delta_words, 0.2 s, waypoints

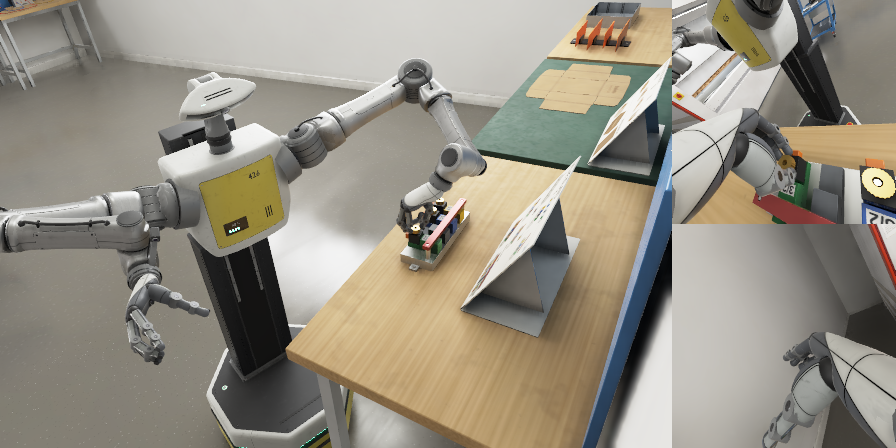R -352 633 620, 84 31 -44, -41 -17 -90, 104, tips 9 -10 133, 25 112 135, 7 113 135, -11 113 131. L 138 840 1147, 0 100 0, 100 0 10, 18, tips 16 -35 133, 25 -68 134, 7 -71 135, -11 -43 70. Base. Camera 935, -6 57 82, 99 11 0

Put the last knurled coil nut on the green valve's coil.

R right 1 down 1 near 1 tipaway 0 L near 2 cw 26 close 17t503471487i498515495m499516493r500500497 B500500500
